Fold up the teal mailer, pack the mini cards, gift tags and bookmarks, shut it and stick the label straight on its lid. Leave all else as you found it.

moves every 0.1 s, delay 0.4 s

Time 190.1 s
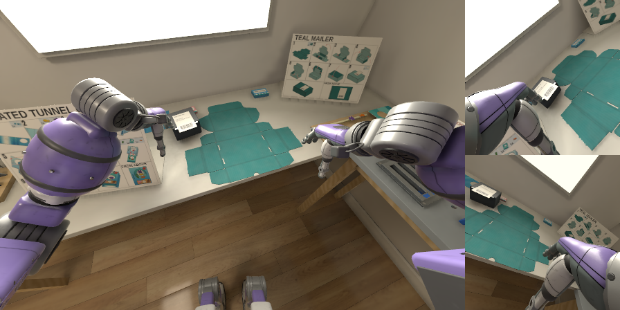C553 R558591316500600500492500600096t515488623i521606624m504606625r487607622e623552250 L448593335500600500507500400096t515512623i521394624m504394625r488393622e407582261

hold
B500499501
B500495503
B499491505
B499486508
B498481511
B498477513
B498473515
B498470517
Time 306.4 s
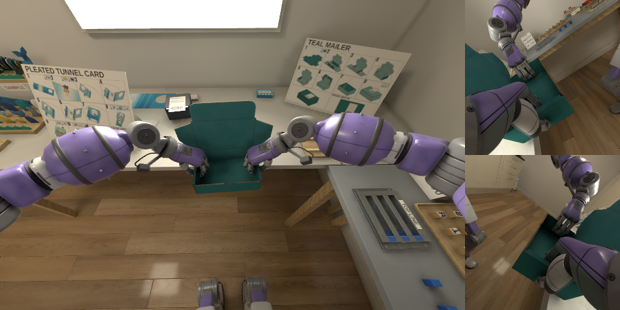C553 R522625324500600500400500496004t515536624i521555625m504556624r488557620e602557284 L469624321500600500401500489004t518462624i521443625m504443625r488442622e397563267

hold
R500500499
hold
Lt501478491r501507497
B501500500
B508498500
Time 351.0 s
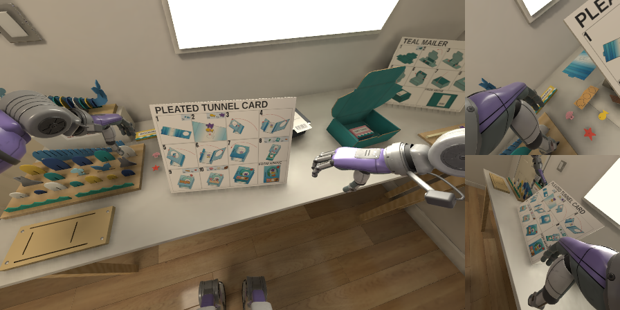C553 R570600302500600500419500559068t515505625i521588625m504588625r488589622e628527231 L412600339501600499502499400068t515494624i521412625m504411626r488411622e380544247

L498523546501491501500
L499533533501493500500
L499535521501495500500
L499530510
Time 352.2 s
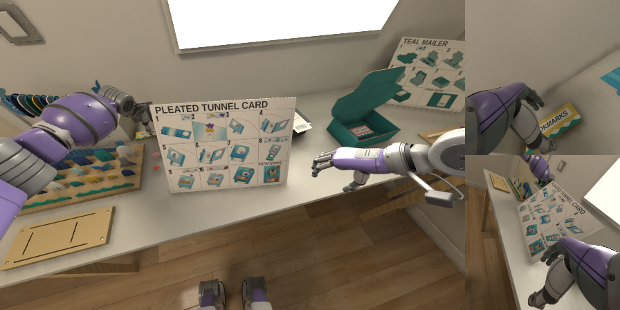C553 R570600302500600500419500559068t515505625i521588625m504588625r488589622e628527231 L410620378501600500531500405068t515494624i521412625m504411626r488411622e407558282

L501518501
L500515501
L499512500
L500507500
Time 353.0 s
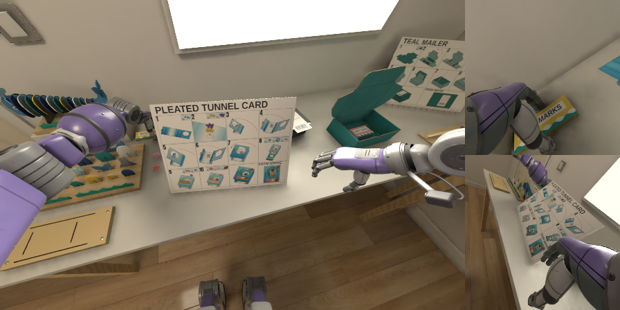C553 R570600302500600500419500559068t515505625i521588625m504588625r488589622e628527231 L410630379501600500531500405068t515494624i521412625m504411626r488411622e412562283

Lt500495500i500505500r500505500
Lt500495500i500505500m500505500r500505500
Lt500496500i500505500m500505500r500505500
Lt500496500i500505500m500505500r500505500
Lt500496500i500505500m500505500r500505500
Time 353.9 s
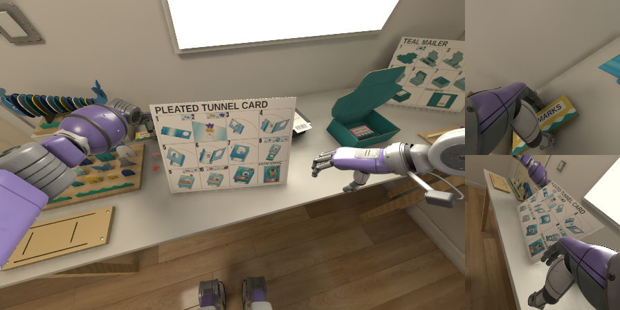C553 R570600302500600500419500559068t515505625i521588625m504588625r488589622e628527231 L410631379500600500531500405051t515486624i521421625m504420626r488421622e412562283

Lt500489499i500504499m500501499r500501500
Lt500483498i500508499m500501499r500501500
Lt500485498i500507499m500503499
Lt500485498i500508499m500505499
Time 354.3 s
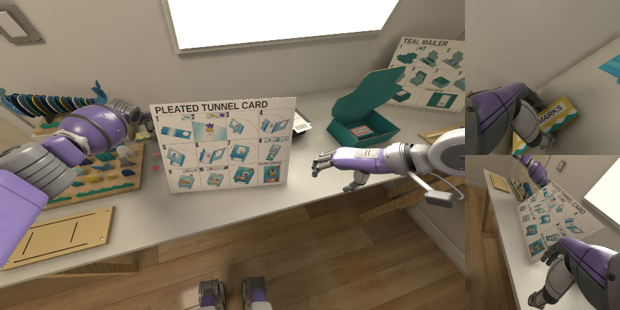C553 R570600302500600500419500559068t515505625i521588625m504588625r488589622e628527231 L410631379500600500531500405048t515487625i521424625m504425626r487426622e412562283

Lr500503499
hold
L500499500
L501495500
L501487500
L503472500
L505459500e484481497
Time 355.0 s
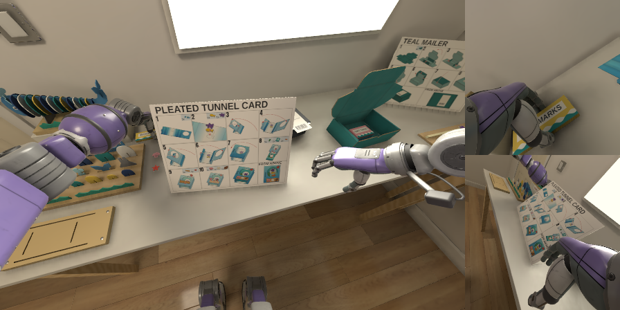C553 R570600302500600500419500559068t515505625i521588625m504588625r488589622e628527231 L410631379500600500531500405045t516485625i521424625m503424626r487425622e412562283

L506453497
L506452492500501500500
L506459479499503500500
L504466466499504500500
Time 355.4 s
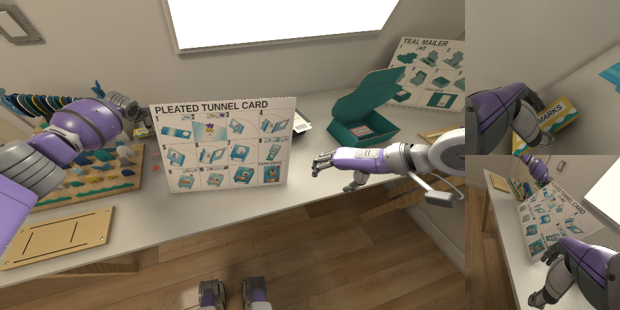C553 R570600302500600500419500559068t515505625i521588625m504588625r488589622e628527231 L411623379500600500531500405045t516485625i521425625m503424626r487425622e410560282

L499476456500507500500
L494484450500510500500e464487457
L490491448499512499500e466485452
L489495447499514499500t499485498i499508499m501504499r501502500e470483450
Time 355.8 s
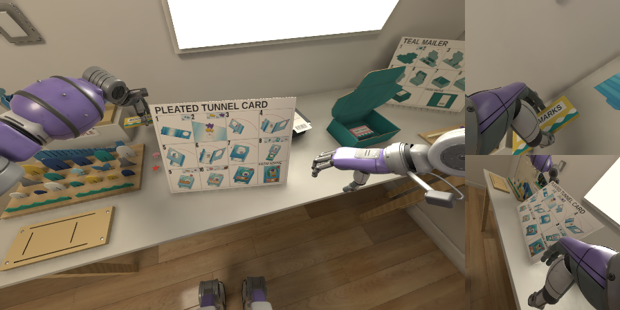C553 R570600302500600500419500559068t515505625i521588625m504588625r488589622e628527231 L414604373500600500528500404045t516485625i521425625m503424626r487425622e401552278

L491499447499517499500
L494500446499519500500
L499501448499519500500
L503501451499519499500
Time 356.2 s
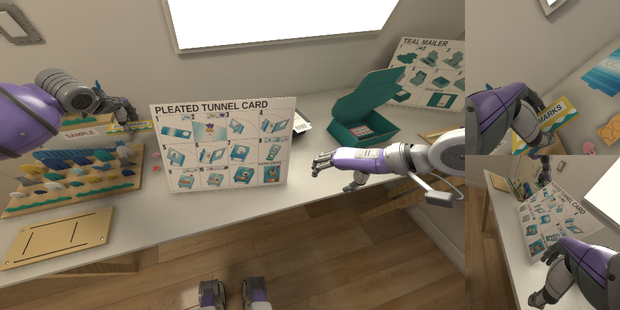C553 R570600302500600500419500559068t515505625i521588625m504588625r488589622e628527231 L411597352500600501514501401045t516485625i521425625m503424626r487425622e386547260

L508502455499519499500
L512503459499520499500
L514503463499520500500
L515504462500520500500
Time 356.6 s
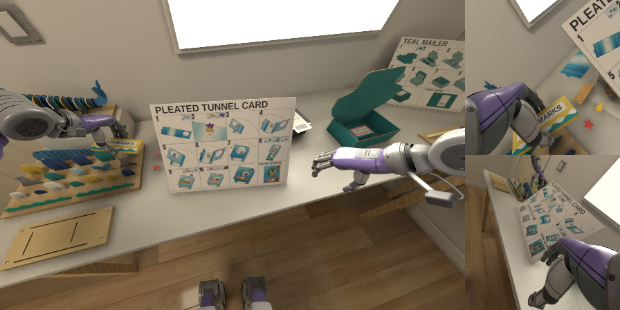C553 R570600302500600500419500559068t515505625i521588625m504588625r488589622e628527231 L410597330499600501488500401045t515485625i521425625m504424626r488424622e377539240

L516504463500519499500
L516504462499519499500
L515503464499519500500
L514503466500518500500
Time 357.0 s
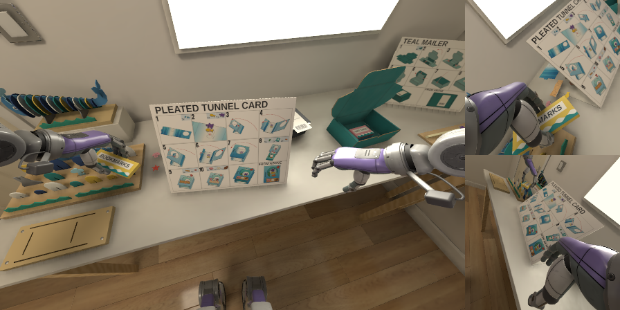C553 R570600302500600500419500559068t515505625i521588625m504588625r488589622e628527231 L415598313499600500461500408045t515485625i521425625m504424626r488424622e375532226

L511502474500514499500
L508502482500510499500
L504501491
L501500497499501500500
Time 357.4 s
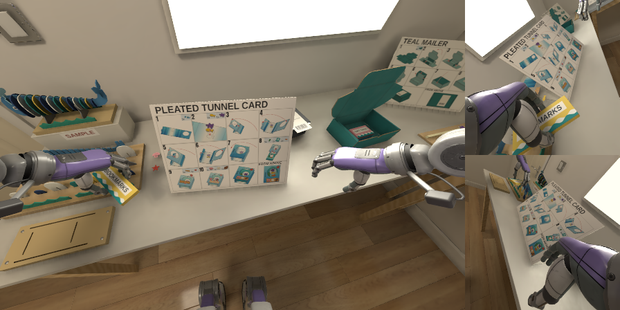C553 R570600302500600500419500559068t515505625i521588625m504588625r488589622e628527231 L421600298499600500437500422045t515485625i521425625m504424626r488424622e376526218

hold
L500500500
hold
B500499500
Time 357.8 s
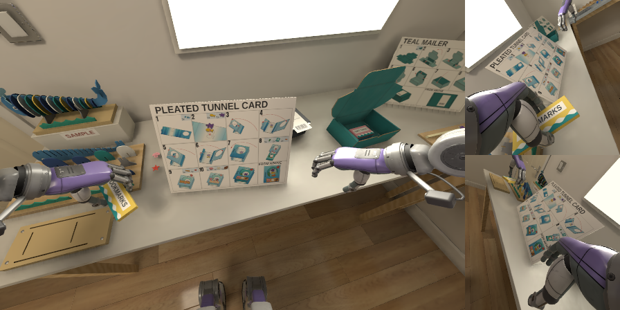C553 R570600302500600500419500559068t515505625i521588625m504588625r488589622e628527231 L424600291500600501428500430045t515485625i521425625m504424626r488424622e376523214

B500497501
B500495501
B500493501
B500491501
B500489502
B501488503
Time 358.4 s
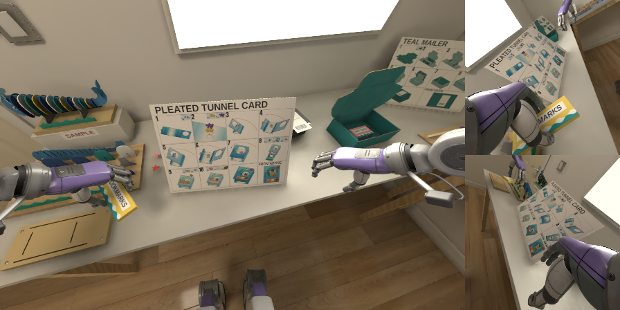C553 R570600302500600500419500559068t515505625i521588625m504588625r488589622e628527231 L424600291500600500428500430045t515485625i521425625m504424626r488424622e377523214

B501486503
B500484503
B500482503
B501480503
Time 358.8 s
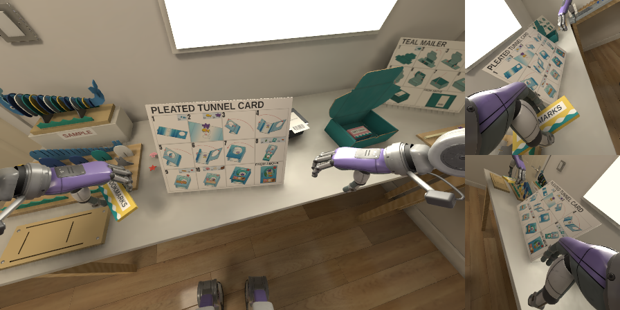C553 R570600302500600500419500559068t515505625i521588625m504588625r488589622e628527231 L424600291500600500428500430045t515485625i521425625m504424626r488424622e377523214

B501478504
B501476505
B500475505
B500473505
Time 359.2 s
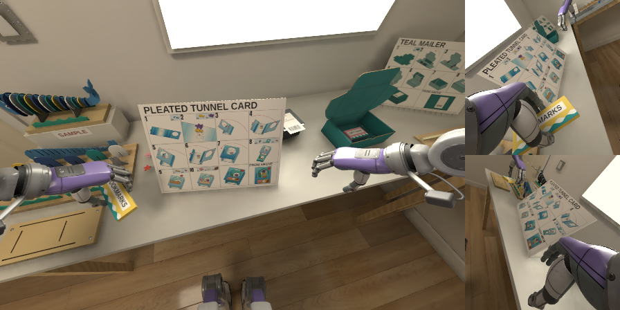C553 R570600302500600500419500559068t515505625i521588625m504588625r488589622e628527231 L424600291500600500428500430045t515485625i521425625m504424626r488424622e376523214

B501472505
B501471505
B501470505
B501468506
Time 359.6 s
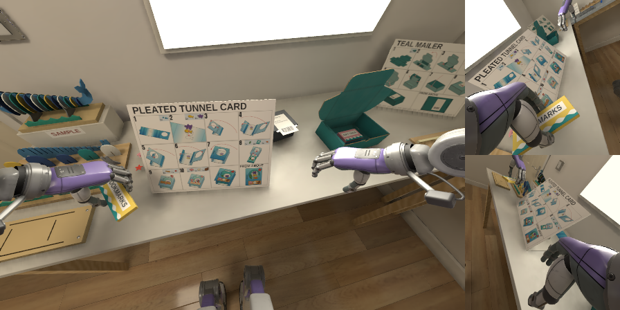C553 R570600302500600500419500559068t515505625i521588625m504588625r488589622e628527231 L424600291500600500428500430045t515485625i521425625m504424626r488424622e377523214

B501466506
B501465506
B501464507
B501463507
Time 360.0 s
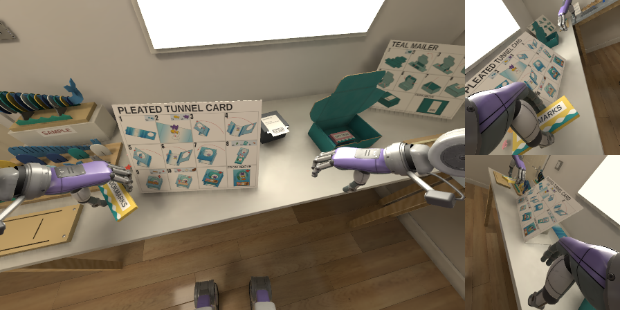C553 R570600302500600500419500559068t515505625i521588625m504588625r488589622e628527231 L424600291500600500428500430045t515485625i521425625m504424626r488424622e376523214

B501463507
B501461507
B501461507
B501460507
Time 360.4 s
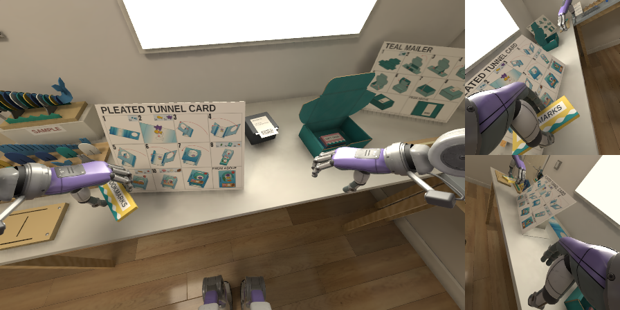C553 R570600302500600500419500559068t515505625i521588625m504588625r488589622e628527231 L424600291500600500428500430045t515485625i521425625m504424626r488424622e376523214

Lt501485498i500508499m500504499r499502499 B502459508
B502458508
B501458508
B501458508
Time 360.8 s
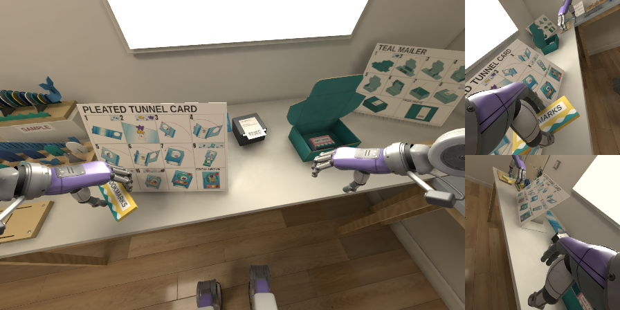C553 R570600302500600500419500559068t515505625i521588625m504588625r488589622e628527231 L424600291500600500428500430045t515485625i521425625m504424626r488424622e376523214

B501459507
B501459507
B501459508
B501458508
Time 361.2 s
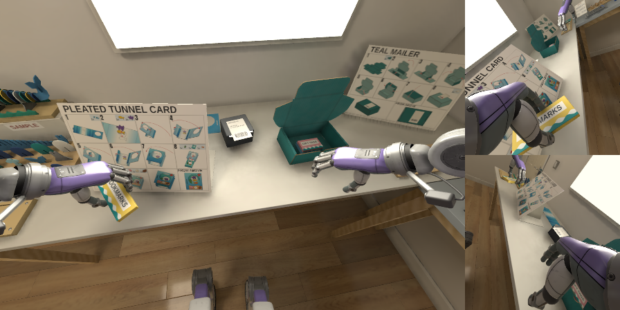C553 R570600302500600500419500559068t515505625i521588625m504588625r488589622e628527231 L424600291500600500428500430045t515485625i521425626m504424626r487425621e376523214

B501458508
B502458507
B502459507
B501459508
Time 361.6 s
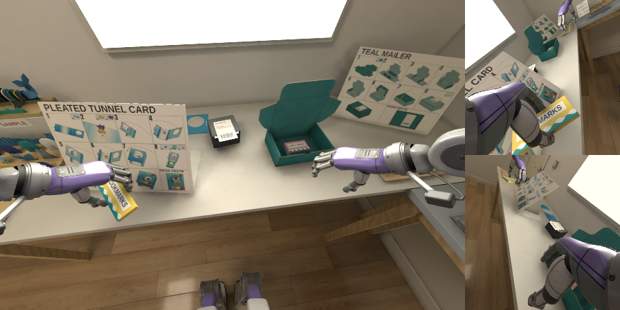C553 R570600302500600500419500559068t515505625i521588625m504588625r488589622e628527231 L424600291500600500428500430045t515485625i521425626m504424626r487425621e376523214

B501460508
B501461507
B501462507
B501462507
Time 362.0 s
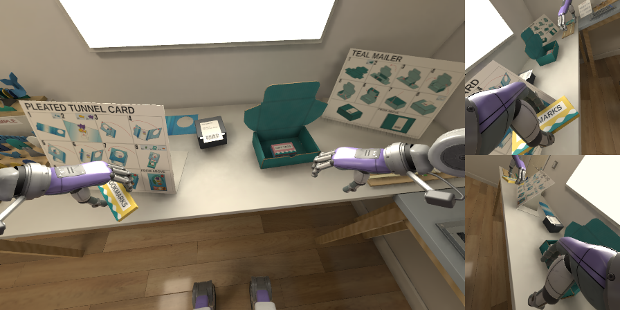C553 R570600302500600500419500559068t515505625i521588625m504588625r488589622e628527231 L424600291500600500428500430045t515485625i521425626m504424626r487425621e376523214

B501463507
Lt499485498i500508499m500504499r501501500 B501464506
B501465506
B501467506
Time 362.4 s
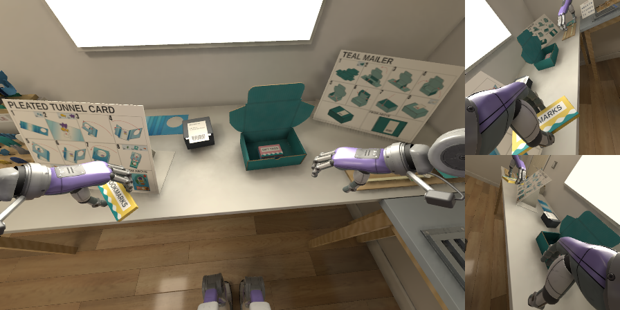C553 R570600302500600500419500559068t515505625i521588625m504588625r488589622e628527231 L424600291500600500428500430045t515485625i521425626m504424626r487425621e376523214

B501468506
B501468506
B501470506
B501472505
